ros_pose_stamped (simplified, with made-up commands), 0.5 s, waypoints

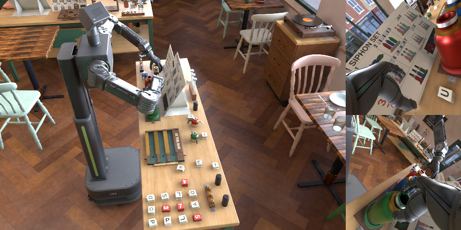R 351 -18 180, -2 0 -100, -20 98 1, 43, tips 12 11 105, 20 67 105, 5 66 105, -9 36 47, -18 35 43. L 408 341 150, 0 0 -100, -86 51 0, 62, tips 12 -2 104, 20 -77 106, 5 -76 105, -8 -34 55, -18 -33 50. Base. Camera 308 -1495 1312, 9 74 -66, 99 -13 -1
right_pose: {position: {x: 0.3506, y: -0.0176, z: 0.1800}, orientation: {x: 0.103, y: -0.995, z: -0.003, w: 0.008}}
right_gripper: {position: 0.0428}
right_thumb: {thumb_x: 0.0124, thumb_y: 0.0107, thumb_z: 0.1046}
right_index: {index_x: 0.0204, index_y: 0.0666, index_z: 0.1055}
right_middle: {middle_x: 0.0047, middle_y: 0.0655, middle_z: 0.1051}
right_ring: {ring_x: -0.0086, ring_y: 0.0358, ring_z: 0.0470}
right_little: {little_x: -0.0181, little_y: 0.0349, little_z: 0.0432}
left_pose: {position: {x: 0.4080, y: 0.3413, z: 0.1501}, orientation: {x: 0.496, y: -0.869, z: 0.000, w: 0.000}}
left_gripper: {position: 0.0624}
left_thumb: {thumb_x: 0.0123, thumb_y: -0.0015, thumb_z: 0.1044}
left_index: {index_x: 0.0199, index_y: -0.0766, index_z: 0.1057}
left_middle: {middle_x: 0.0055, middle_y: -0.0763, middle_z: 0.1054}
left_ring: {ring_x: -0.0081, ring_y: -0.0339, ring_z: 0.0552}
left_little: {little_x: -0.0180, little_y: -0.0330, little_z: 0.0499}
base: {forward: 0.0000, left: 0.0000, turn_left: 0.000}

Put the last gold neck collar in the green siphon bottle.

right_pose: {position: {x: 0.3508, y: -0.0169, z: 0.1798}, orientation: {x: 0.103, y: -0.995, z: -0.003, w: 0.008}}
right_gripper: {position: 0.0487}
right_thumb: {thumb_x: 0.0127, thumb_y: 0.0068, thumb_z: 0.1046}
right_index: {index_x: 0.0202, index_y: 0.0691, index_z: 0.1052}
right_middle: {middle_x: 0.0047, middle_y: 0.0679, middle_z: 0.1052}
right_ring: {ring_x: -0.0088, ring_y: 0.0352, ring_z: 0.0474}
right_little: {little_x: -0.0176, little_y: 0.0341, little_z: 0.0438}
left_pose: {position: {x: 0.4096, y: 0.4318, z: 0.1301}, orientation: {x: 0.642, y: -0.767, z: -0.002, w: 0.000}}
left_gripper: {position: 0.0470}
left_thumb: {thumb_x: 0.0124, thumb_y: -0.0105, thumb_z: 0.1045}
left_index: {index_x: 0.0199, index_y: -0.0694, index_z: 0.1057}
left_middle: {middle_x: 0.0055, middle_y: -0.0706, middle_z: 0.1054}
left_ring: {ring_x: -0.0081, ring_y: -0.0339, ring_z: 0.0549}
left_little: {little_x: -0.0179, little_y: -0.0329, little_z: 0.0492}
